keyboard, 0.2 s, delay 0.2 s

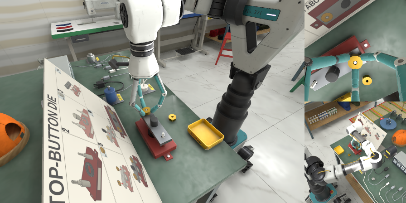R -28 362 378, 1 100 0, 56 0 83, 23, tips 0 -18 198, 16 9 199, -16 9 199. Base. Camera 444, -1 65 76, 100 2 0

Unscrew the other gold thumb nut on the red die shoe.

> f1 q2 thumb 0 -9 2 index 13 7 4 middle -13 6 4
